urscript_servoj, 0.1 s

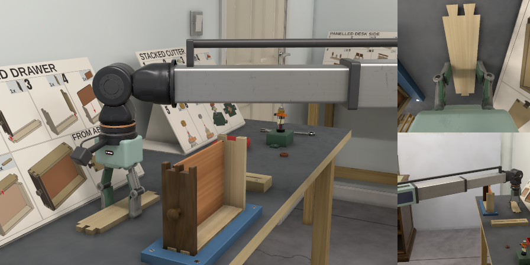R joints -25 90 280 271 0 -90 -63, 966 428 14, 0 0 -100, 100 -3 0, 51. Torso joints 616. Camera 449 1099 354, 45 -86 -23, -88 -47 0
servoj([-0.4375, 1.5663, 0.280, 0.271, -0.0021, -1.5631, -1.0992])
rq_move(119)
set_torso([0.616])

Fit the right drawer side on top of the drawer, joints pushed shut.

servoj([-0.4394, 1.5763, 0.278, 0.269, -0.0021, -1.5730, -1.0974])
rq_move(145)
